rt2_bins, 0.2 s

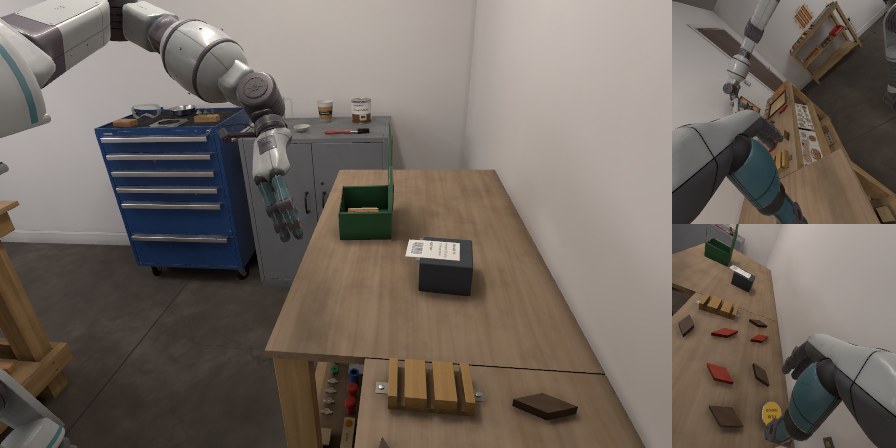R 843 -184 172, 0 0 -100, 43 91 1, 84, tips 22 6 154, 30 110 155, 6 111 155. L 411 395 213, 30 -9 -95, -21 96 -16, 119, tips 21 14 152, 30 -130 153, 6 -130 154. Base. Camera 625 -293 559, -16 88 -45, 99 15 -6

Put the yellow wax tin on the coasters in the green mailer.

0 128 128 128 128 128 128 76 128 128 128 128 128 128 128 128 128 128 128 128 128 128 128 0 128 128 128 128 128 128 128 128 128 129 122 128
